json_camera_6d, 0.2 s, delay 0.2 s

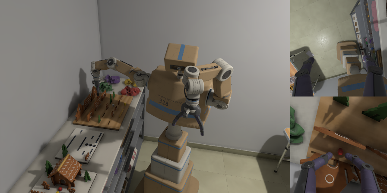R -426 -26 2021, -3 86 52, 17 51 -84, 32, tips 0 -24 146, 0 24 147. L 211 157 1101, -3 86 52, -88 -26 39, 126, tips 0 75 146, 0 -74 147. Base. Camera 1094, 3 -86 -51
{"right": {"position": [-0.426, -0.026, 2.021], "rotation": [0.986, -0.064, 0.156, 0.166, 0.512, -0.843], "gripper": 0.032, "thumb": [0.000, -0.024, 0.146], "index": [0.000, 0.024, 0.147]}, "left": {"position": [0.211, 0.157, 1.101], "rotation": [-0.469, 0.445, -0.763, -0.883, -0.263, 0.390], "gripper": 0.126, "thumb": [0.000, 0.075, 0.146], "index": [0.000, -0.074, 0.147]}, "base": [0.000, 0.000, 0.000]}

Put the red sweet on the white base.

{"right": {"position": [-0.427, -0.015, 2.021], "rotation": [0.984, -0.063, 0.166, 0.175, 0.515, -0.839], "gripper": 0.032, "thumb": [0.000, -0.024, 0.146], "index": [0.000, 0.024, 0.147]}, "left": {"position": [0.211, 0.157, 1.101], "rotation": [-0.469, 0.444, -0.763, -0.883, -0.262, 0.390], "gripper": 0.126, "thumb": [0.000, 0.075, 0.146], "index": [0.000, -0.074, 0.147]}, "base": [0.000, 0.000, 0.000]}
